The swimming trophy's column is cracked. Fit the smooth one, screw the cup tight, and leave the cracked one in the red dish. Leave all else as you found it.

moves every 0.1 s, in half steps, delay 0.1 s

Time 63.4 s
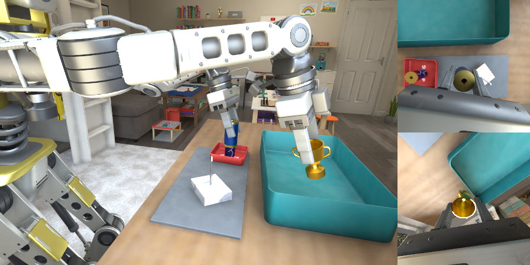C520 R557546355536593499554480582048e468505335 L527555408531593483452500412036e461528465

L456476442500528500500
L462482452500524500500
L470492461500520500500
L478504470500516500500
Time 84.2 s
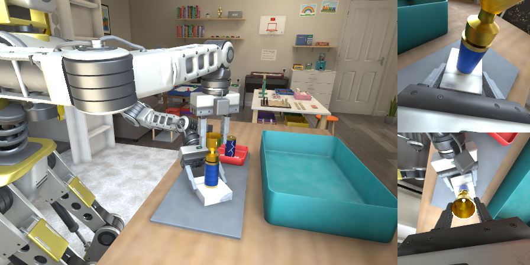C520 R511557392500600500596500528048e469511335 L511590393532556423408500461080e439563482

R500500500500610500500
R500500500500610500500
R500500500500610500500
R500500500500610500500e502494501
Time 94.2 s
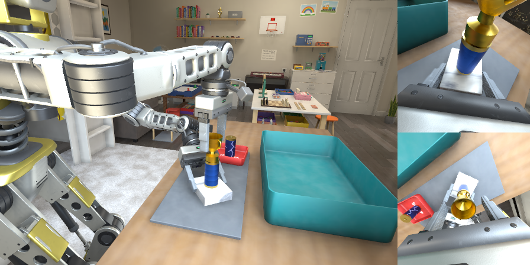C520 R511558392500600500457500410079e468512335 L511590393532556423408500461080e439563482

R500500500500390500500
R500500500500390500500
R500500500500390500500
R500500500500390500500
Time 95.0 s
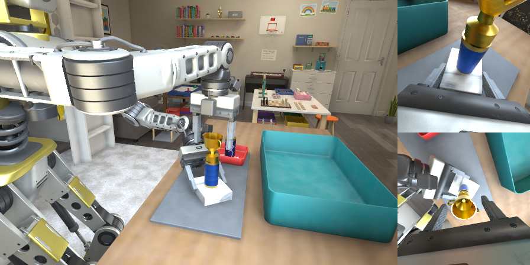C520 R511558392500600500593500464079e469511335 L511590393532556424408500461080e439562482

R500500500500390500500
R500500500500390500500
R500500500501392498500
R500500500500400500461
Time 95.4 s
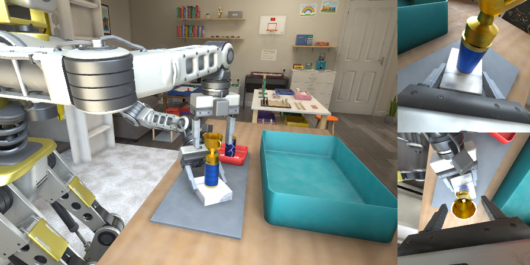C520 R511558392500600500589500545079e469510335 L511590393532556424408500461080e439562482

R500500500500436500500
R500500500500476500500
hold
R498500499500500500500
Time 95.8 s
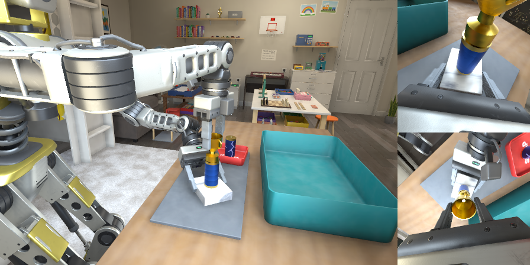C520 R511558392500600500557500582048e468510335 L511590393532556424408500461080e439563482

hold
R500500500500500500490
R500500500500506500500
R500500500500536500500
R498500499500572500500
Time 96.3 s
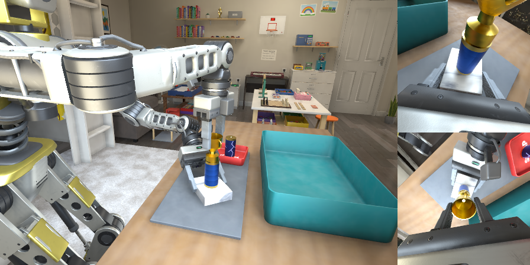C520 R511558392500600500561500579048e468510335 L511590393532556423408500461080e439562482

R498500499500596500500
R498500499500606500500
R500500500500610500500
R500500500500610500500
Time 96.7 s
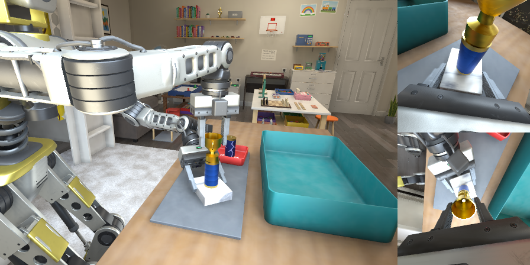C520 R511558392500600500598500518048e468511334 L511590393532556424408500461080e439562482

R500500500500610500500
R500500500500610500500
R500500500500610500500
R500500500500610500500
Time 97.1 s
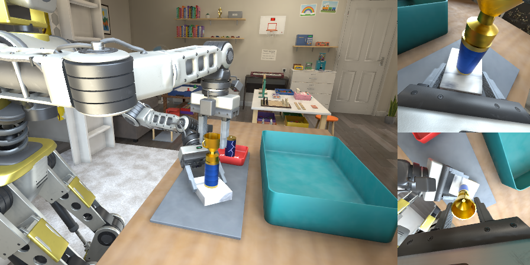C520 R511558392500600500580500440048e468511335 L511590393532556423408500461080e439563482

R500500500500610500500
R500500500500610500500
R500500500500612500500e498496496
R500500500500612500500
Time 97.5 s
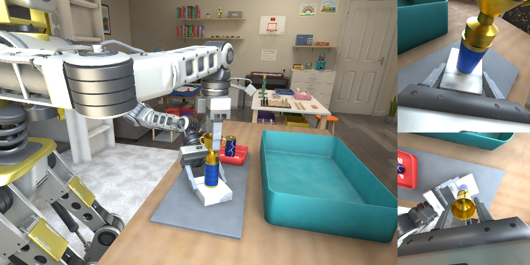C520 R511558392500600500509500400048e469512335 L511590393532556423408500461080e439562482

R501500498500610500500
R501500498500602500500
R501500498500564500500
R500500500500524500500
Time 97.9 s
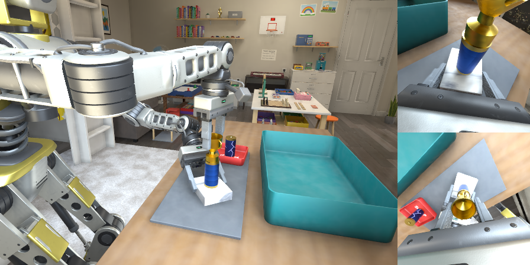C520 R511558392500600500437500422048e468512335 L511590393532556424408500461080e439563482

hold
hold
hold
R500500500500492500532
R500500500500462500500
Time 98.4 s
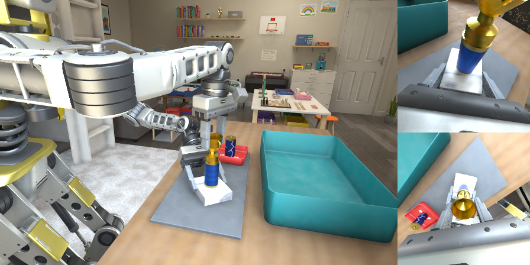C520 R511558392500600500434500425048e468512335 L511590393532556424408500461080e439563482

R498502499500428500500
R500500500500406500500
R500500500500394500500
R500500500500390500500
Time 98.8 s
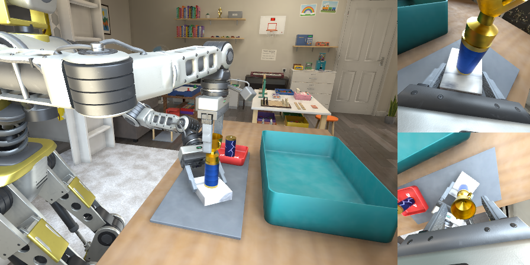C520 R511558392500600500475500403080e468512335 L511590393532556424408500461080e439563482

R500500500500390500500
R500500500500390500500
R500500500500390500500
R500500500500390500500
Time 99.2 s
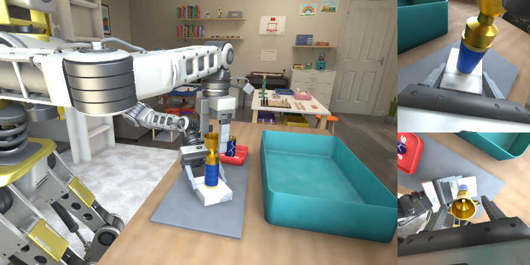C520 R511558392500600500555500416080e469511335 L511590393532556424408500461080e439563482

R500500500500390500500
R500500500500390500500
R500500500500390500500
R500500500502388501500
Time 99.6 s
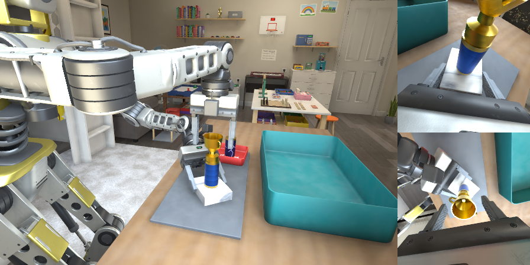C520 R511558392500600500599500484080e469511335 L511590393532556424408500461080e439563482

R500500500502390501500
R501500498500392500500
R500500500500398500460
R500500500500436500460
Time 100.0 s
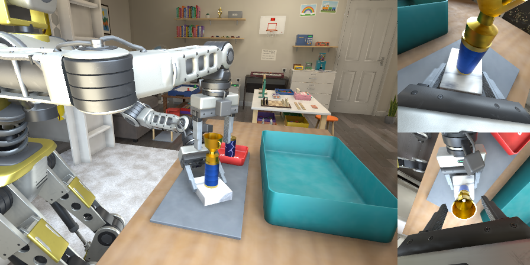C520 R511558392500600500578500562080e468510335 L511590393532556423408500461080e439563482

R500500500500484500460
R498500499500540500460
R500500500500584500490
R500500500500604500490
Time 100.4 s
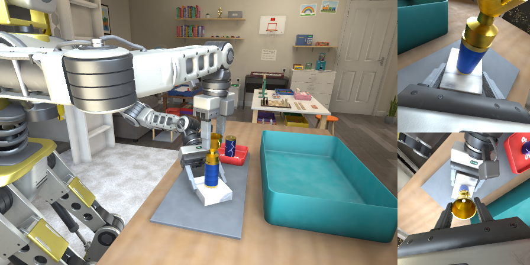C520 R511558392500600500568500573048e469510335 L511590393532556424408500461080e439563482

R498500499500610500490
R498500499500610500500
R500500500500610500500
R500500500500610500500
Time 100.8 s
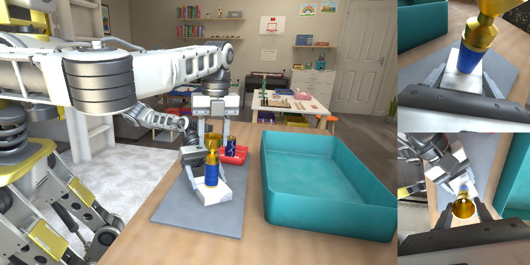C520 R511558392500600500600500502048e468511334 L511590393532556424408500461080e439563482

R500500500500610500500
R500500500500612500500
R500500500500612500500
R500500500500610500500
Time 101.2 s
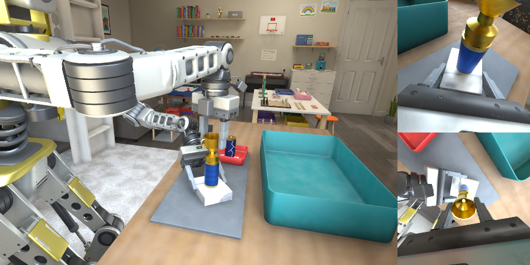C520 R511558392500600500568500427048e468512335 L511590393532556424408500461080e439563482

R501500498500606500500
R501500498500592500500
R501500498500578500500
R500500500500566500500e502492501
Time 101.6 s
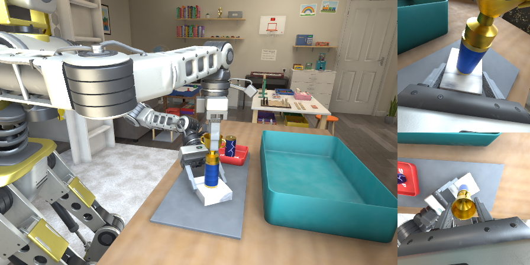C520 R511558392500600500498500400048e468512335 L511590393532556424408500461080e439563482

R500500500500556500500
R498500499500542500500
R498500499500528500500
R500500500500520500500
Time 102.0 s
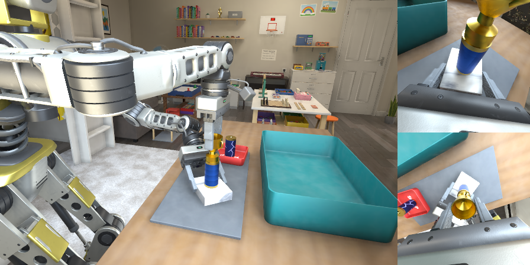C520 R511558392500600500459500409048e468511334 L511590393531556423407500462080e439563482

R500502500500520500500
R500502500500518500500
R500502500500518500500
R500502500500516500500
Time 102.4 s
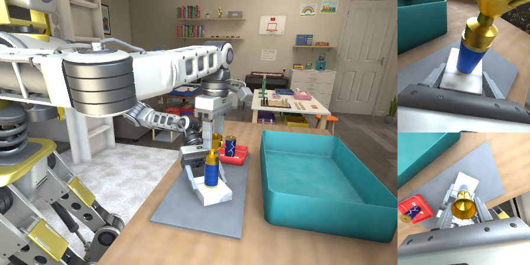C520 R511558392500600500448500415048e468511335 L511590393531556423407500462080e439563482

R500502500500516500500
R500502500500516500500
R500502500500516500500
R500502500500516500500
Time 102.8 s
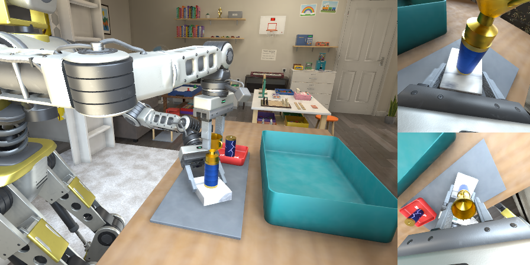C520 R511558392500600500441500419047e468511335 L511590393531556423407500463080e439563482

R500500500500498500500 L500500500500500500500
hold
hold
hold
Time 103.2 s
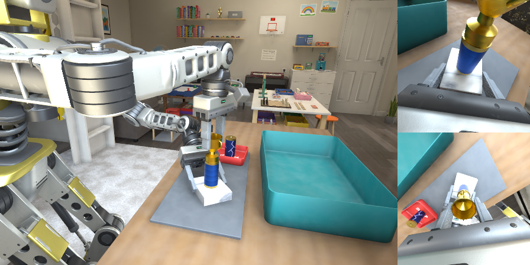C520 R511558392500600500439500421047e468512335 L511590393532556423408500462080e439563482

hold
R500500500500518500500
R500500500500536500500
R503500500500542500500
R503500500500534500500
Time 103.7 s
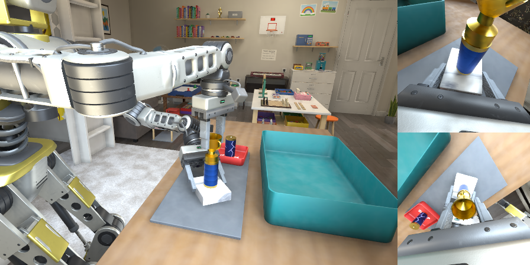C520 R511558392500600500431500427047e468512335 L511590393529556422406500465080e439562482

R501500498500522500500
R500500500500514500500
hold
hold
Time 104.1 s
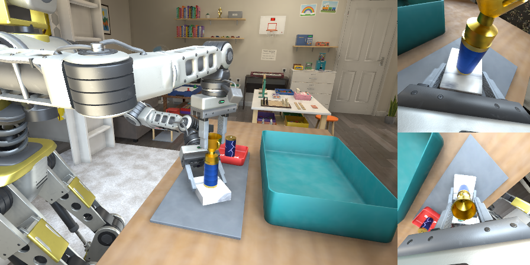C520 R511558392500600500423500436047e468512335 L511590393528556422406500466080e440562482

hold
hold
R500500500500508500540 L501500498500492500524
R500500500500508500540
R500500500500504500522
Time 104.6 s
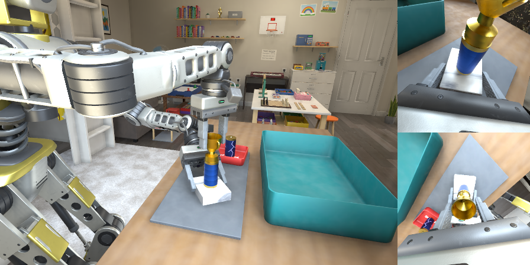C520 R511558392500600500422500438068e468512334 L511590393529556422406500465097e439562482

hold
R500488500 L498494509
R500470500 L491484524
R500444500 L484470543
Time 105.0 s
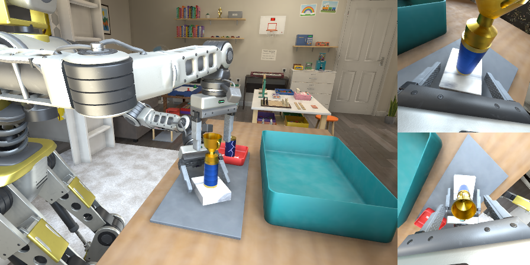C520 R511557392500600500421500439090e468511335 L511589394531556423407500463104e439563483

R498424499501500498500 L476458560
R490422487503500490500 L472446570500500500486
R478440467506500477500 L473438576
R471462456509500469500 L473436573
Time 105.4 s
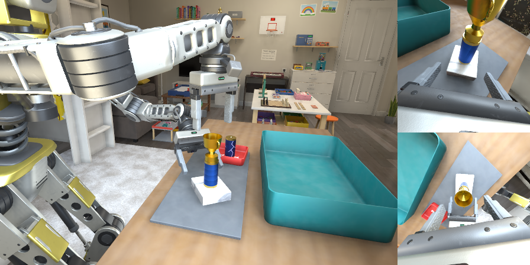C520 R510543391503600501421504439090e468505333 L506581406531556423407500462090e435561495

R472478458511500470500 L475440567
R476486466509500476500 L482452555
R483490476505500484500 L489464540
R490494484503500490500 L491478524
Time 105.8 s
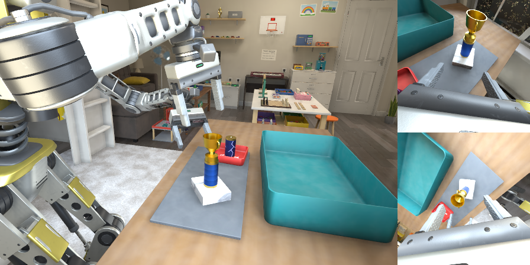C520 R504536382525596508424525440090e460505316 L500568420531556423407500462090e431556508

hold
hold
hold
L500500500
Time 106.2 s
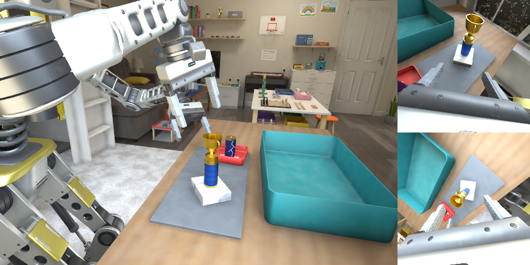C520 R503536380530595510425529441090e457505313 L499565423531556423407500463090e430555511

hold
hold
R502500501
hold
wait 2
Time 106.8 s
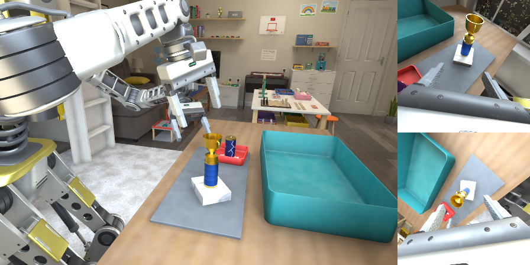C520 R503536380529595510425529441090e457505313 L499565423531556423407500463090e430555511

hold
hold
hold
hold
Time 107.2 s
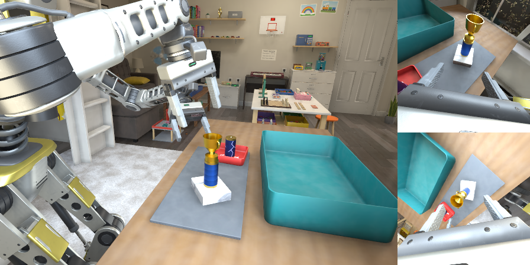C520 R503536380529595509425529441090e457505313 L499565423531556423407500463090e430555511

hold
hold
hold
hold
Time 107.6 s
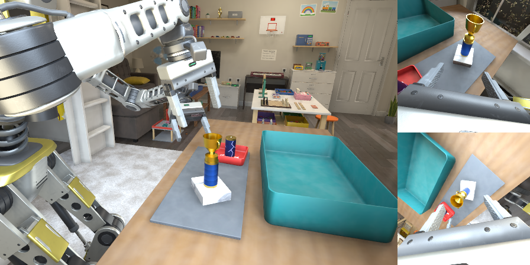C520 R503536380529595509425529441090e457505313 L499565423531556423407500463090e430555511

done
